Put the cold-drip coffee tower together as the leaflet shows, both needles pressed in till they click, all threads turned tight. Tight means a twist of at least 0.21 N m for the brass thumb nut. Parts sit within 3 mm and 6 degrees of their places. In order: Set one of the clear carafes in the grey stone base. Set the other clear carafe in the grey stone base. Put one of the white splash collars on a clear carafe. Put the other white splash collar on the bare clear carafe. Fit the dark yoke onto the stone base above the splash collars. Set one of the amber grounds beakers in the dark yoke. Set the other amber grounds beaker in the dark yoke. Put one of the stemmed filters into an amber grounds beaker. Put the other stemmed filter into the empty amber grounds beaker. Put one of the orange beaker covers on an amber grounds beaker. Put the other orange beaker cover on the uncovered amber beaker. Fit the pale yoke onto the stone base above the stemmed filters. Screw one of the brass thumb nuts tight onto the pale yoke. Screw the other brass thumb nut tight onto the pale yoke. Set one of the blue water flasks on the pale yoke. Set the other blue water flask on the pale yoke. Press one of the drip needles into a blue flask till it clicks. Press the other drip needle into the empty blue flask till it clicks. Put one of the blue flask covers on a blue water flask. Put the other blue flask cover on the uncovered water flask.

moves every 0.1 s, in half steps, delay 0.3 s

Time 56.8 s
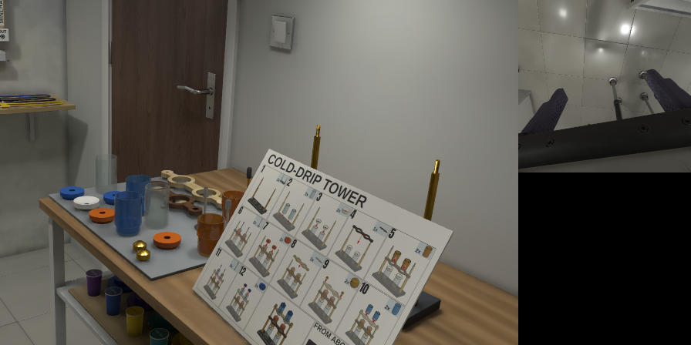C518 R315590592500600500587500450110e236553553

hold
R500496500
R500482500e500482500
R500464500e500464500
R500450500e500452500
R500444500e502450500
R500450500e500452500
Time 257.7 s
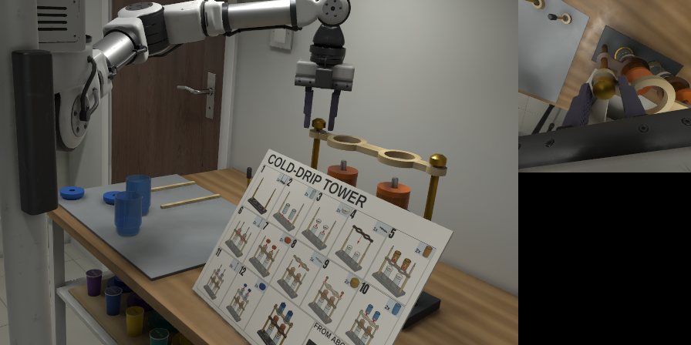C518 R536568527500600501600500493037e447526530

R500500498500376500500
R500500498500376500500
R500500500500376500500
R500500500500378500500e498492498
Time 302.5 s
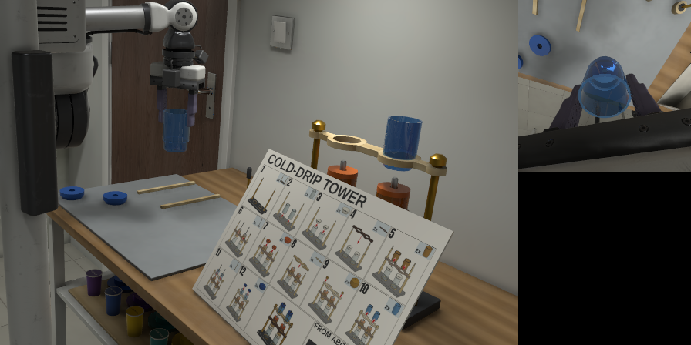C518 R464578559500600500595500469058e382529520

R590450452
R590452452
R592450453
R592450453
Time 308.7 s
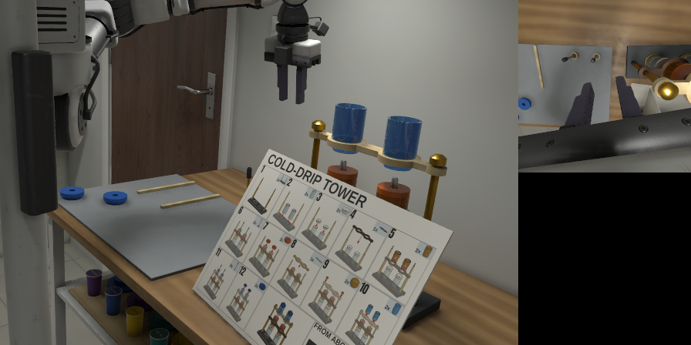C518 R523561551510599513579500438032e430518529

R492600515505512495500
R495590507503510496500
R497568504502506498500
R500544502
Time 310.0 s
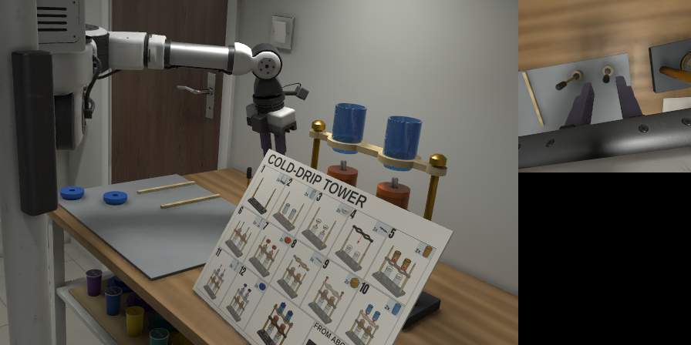C518 R518597558518597516567500426032e418538534

R500546500
R500534500
R500524500
R500514500
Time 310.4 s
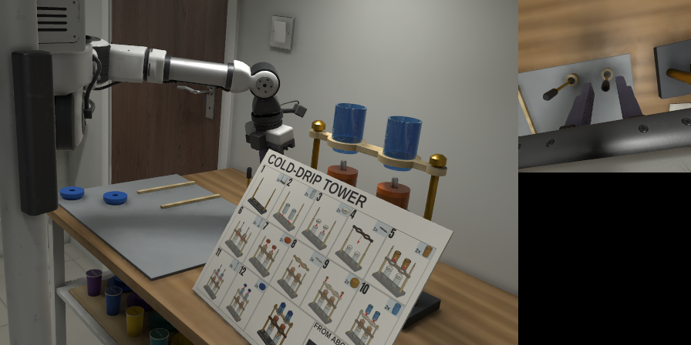C518 R519608559518597516567500425032e418543534

hold
hold
R500498500500500500468
hold
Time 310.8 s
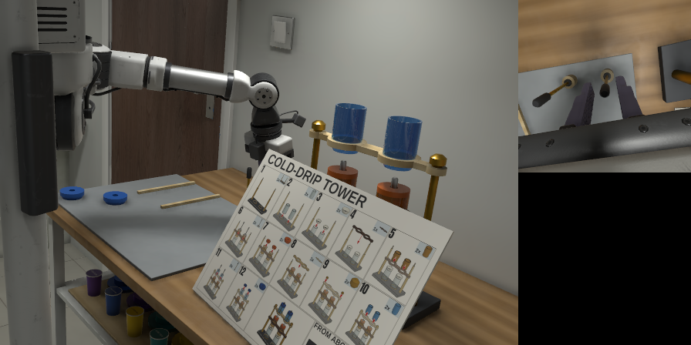C518 R519612559518597516567500425032e418546535

hold
hold
hold
hold
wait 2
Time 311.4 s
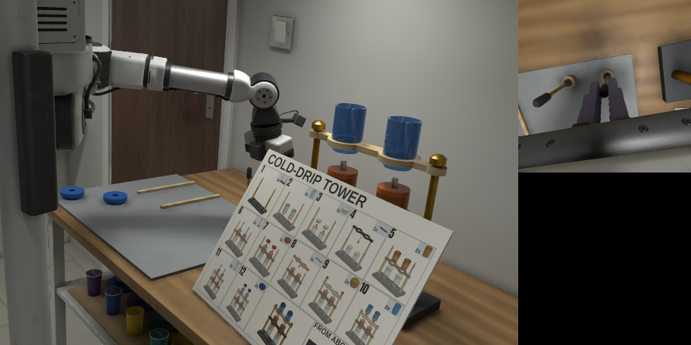C518 R519612559518597516567500425011e418546535

R500484500
R500466500
R500448500
R500436498500502500500
R503414496500504500500
R503398494500506500500
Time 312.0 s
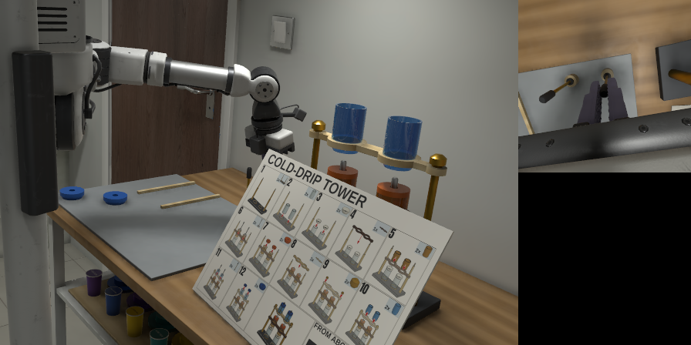C518 R519607559518597516567500425010e418544534

R505388493500506500500
R507386491500508500500
R512388486500510500500
R515388480500510500500
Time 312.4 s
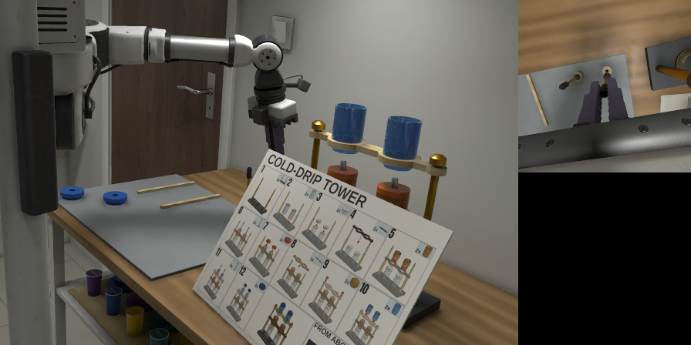C518 R519589558519597516564500423010e418536533

R518390476500510500500
R520392473500512500500
R527396466500514500500
R532400460500514500500
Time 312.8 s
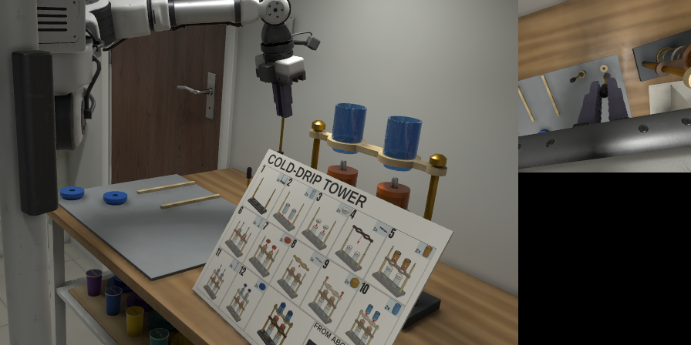C518 R522565555520597514559500419010e421525531

R537406453500516500500e550472489
R540412449500516500500e558482490
R543424444500516500500e560482489
R547432438500516500500e557470480
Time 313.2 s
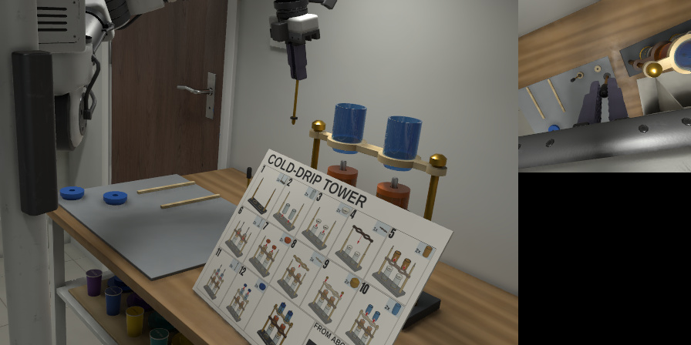C518 R527544547521597512551500414010e427515528

R555440429500516500500
R560448422500516500500
R565460416500516500500
R567470415500516500500
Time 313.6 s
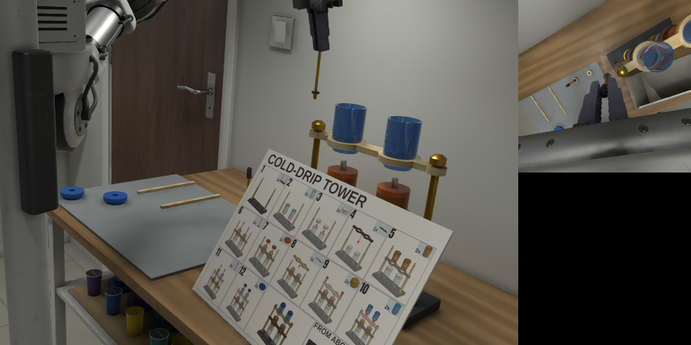C518 R536528535522597510541500409010e439510525

R567480413500514500500
R570488409500512500500
R570496409500510500500e580510467
R570504411500508500500e580516465
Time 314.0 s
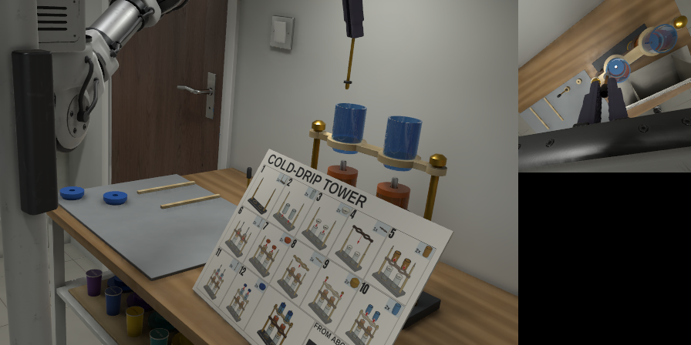C518 R550520518523597507530500405010e453505519

R562516420500506498500e565514469
R552522433500506498500
R532534458
R515544480500504500500
